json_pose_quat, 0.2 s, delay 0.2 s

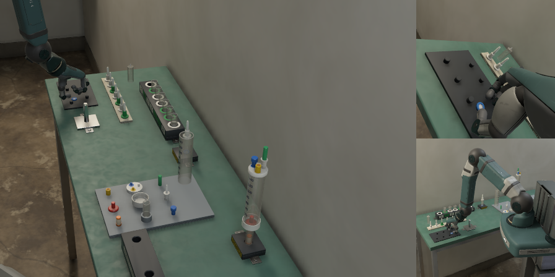R 412 -331 15, 0 0 -100, 71 -71 0, 13, tips 17 27 106, 17 67 108, 6 43 74. Base. Camera -1209 -820 980, 83 2 -56, 6 -100 6
{"arm": {"position": [0.412, -0.331, 0.015], "rotation": [0.001, -0.924, -0.382, 0.000], "gripper": 0.013, "thumb": [0.017, 0.027, 0.106], "index": [0.017, 0.067, 0.108], "middle": [0.006, 0.043, 0.074]}, "base": [0.000, 0.000, 0.000]}

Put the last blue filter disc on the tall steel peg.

{"arm": {"position": [0.412, -0.332, 0.003]}}
